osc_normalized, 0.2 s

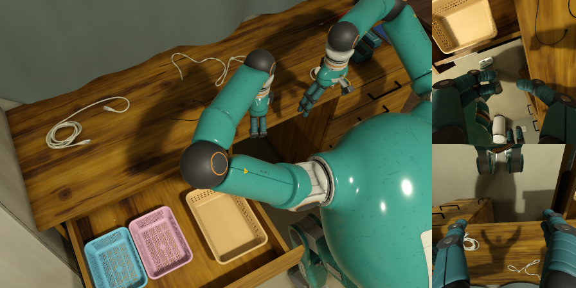R 304 17 286, 0 0 -100, 0 100 0, 126, tips 0 -75 146, 12 74 147, -12 74 147. L 326 238 278, 0 1 -100, 93 -37 -1, 31, tips 0 28 129, 12 -20 131, -12 -20 131. Camera -226 614 1159, 52 -24 -82, -46 -89 -4

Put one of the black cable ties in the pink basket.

[0.000, 0.000, 0.000, 0.000, 0.000, 0.000, -1.00, 0.000, 0.000, 0.000, 0.000, 0.000, 0.000, 0.000, 0.000, 0.000, 0.085, 0.009, -0.047, -0.004, 0.010, 0.227, 0.63, 0.000, -0.039, 0.006, 0.000, 0.000, 0.000, 0.000, 0.000, 0.000]
